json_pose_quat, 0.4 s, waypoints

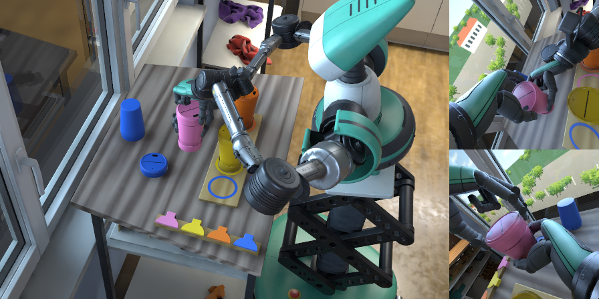R 480 113 162, 2 94 -35, 100 -1 3, 58, tips 15 11 124, 24 84 125, 7 84 125, -10 42 57, -22 41 51. L 475 111 234, 6 2 -100, -70 71 -3, 73, tips 18 -4 125, 24 -92 125, 7 -93 125, -10 -43 56, -22 -42 50. Base. Camera 173 1259 1333, 12 -68 -72, -97 -23 5
{"right": {"position": [0.480, 0.113, 0.162], "rotation": [0.394, -0.577, -0.584, -0.413], "gripper": 0.058, "thumb": [0.015, 0.011, 0.124], "index": [0.024, 0.084, 0.125], "middle": [0.007, 0.084, 0.125], "ring": [-0.010, 0.042, 0.057], "little": [-0.022, 0.041, 0.051]}, "left": {"position": [0.475, 0.111, 0.234], "rotation": [0.030, -0.381, 0.924, -0.002], "gripper": 0.073, "thumb": [0.018, -0.004, 0.125], "index": [0.024, -0.092, 0.125], "middle": [0.007, -0.093, 0.125], "ring": [-0.010, -0.043, 0.056], "little": [-0.022, -0.042, 0.050]}, "base": [0.000, 0.000, 0.000]}

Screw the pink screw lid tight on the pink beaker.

{"right": {"position": [0.481, 0.113, 0.162], "rotation": [0.395, -0.576, -0.585, -0.412], "gripper": 0.043, "thumb": [0.020, 0.064, 0.105], "index": [0.022, 0.055, 0.119], "middle": [0.006, 0.056, 0.116], "ring": [-0.010, 0.043, 0.056], "little": [-0.022, 0.042, 0.050]}, "left": {"position": [0.477, 0.114, 0.233], "rotation": [0.031, -0.016, 0.999, -0.006], "gripper": 0.059, "thumb": [0.018, -0.060, 0.109], "index": [0.021, -0.059, 0.122], "middle": [0.007, -0.061, 0.119], "little": [-0.021, -0.041, 0.051]}}
